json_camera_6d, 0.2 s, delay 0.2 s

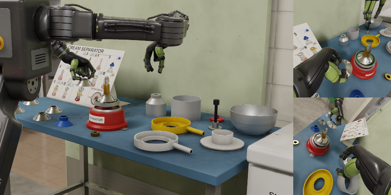R 33 -113 1792, -1 98 21, -69 -16 70, 38, tips 15 20 124, 24 74 125, 6 73 125, -10 40 66, -21 39 59. L -258 -71 1897, 27 95 -17, -81 12 -57, 18, tips 17 -23 107, 17 -68 108, 6 -45 62, -10 -43 56, -22 -42 50. Base. Camera 524, 1 -98 -22
{"right": {"position": [0.033, -0.113, 1.792], "rotation": [-0.720, 0.141, -0.680, -0.694, -0.163, 0.701], "gripper": 0.038, "thumb": [0.015, 0.020, 0.124], "index": [0.024, 0.074, 0.125], "middle": [0.006, 0.073, 0.125], "ring": [-0.010, 0.040, 0.066], "little": [-0.021, 0.039, 0.059]}, "left": {"position": [-0.258, -0.071, 1.897], "rotation": [0.525, -0.290, -0.801, -0.809, 0.124, -0.575], "gripper": 0.018, "thumb": [0.017, -0.023, 0.107], "index": [0.017, -0.068, 0.108], "middle": [0.006, -0.045, 0.062], "ring": [-0.010, -0.043, 0.056], "little": [-0.022, -0.042, 0.050]}, "base": [0.000, 0.000, 0.000]}

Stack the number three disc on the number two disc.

{"right": {"position": [0.032, -0.113, 1.792], "rotation": [-0.719, 0.141, -0.680, -0.695, -0.162, 0.701], "gripper": 0.038, "thumb": [0.015, 0.020, 0.124], "index": [0.024, 0.074, 0.125], "middle": [0.006, 0.073, 0.125], "ring": [-0.010, 0.041, 0.066], "little": [-0.021, 0.039, 0.059]}, "left": {"position": [-0.188, -0.121, 1.824], "rotation": [0.524, -0.293, -0.800, -0.809, 0.123, -0.575], "gripper": 0.003, "thumb": [0.017, -0.031, 0.104], "index": [0.019, -0.058, 0.104], "middle": [0.007, -0.045, 0.062], "ring": [-0.010, -0.044, 0.056], "little": [-0.022, -0.042, 0.050]}, "base": [0.000, 0.000, 0.000]}
